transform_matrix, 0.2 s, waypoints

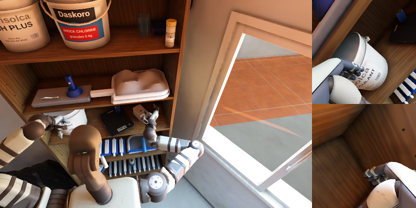R 547 -247 130, 92 37 -12, 38 -92 5, 81, tips 12 -9 104, 18 86 105, 3 88 105, -10 88 102. L 399 213 205, 0 0 -100, -100 0 0, 81, tips 13 10 103, 18 -89 104, 3 -89 105, -11 -90 102. Camera -189 -151 921, 69 -14 -71, -17 -98 2
right matrix: 0.093 0.383 0.919 0.547 0.098 -0.922 0.375 -0.247 0.991 0.055 -0.123 0.130; gripper: 0.081; thumb: 0.012 -0.009 0.104; index: 0.018 0.086 0.105; middle: 0.003 0.088 0.105; ring: -0.010 0.088 0.102
left matrix: 0.000 -1.000 -0.003 0.399 -1.000 0.000 0.001 0.213 -0.001 0.003 -1.000 0.205; gripper: 0.081; thumb: 0.013 0.010 0.103; index: 0.018 -0.089 0.104; middle: 0.003 -0.089 0.105; ring: -0.011 -0.090 0.102

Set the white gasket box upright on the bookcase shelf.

right matrix: 0.080 0.358 0.930 0.548 0.104 -0.931 0.350 -0.253 0.991 0.069 -0.111 0.152; index: 0.018 0.088 0.105; ring: -0.010 0.087 0.102
left matrix: 0.000 -1.000 -0.001 0.399 -1.000 0.000 0.001 0.213 -0.001 0.001 -1.000 0.205
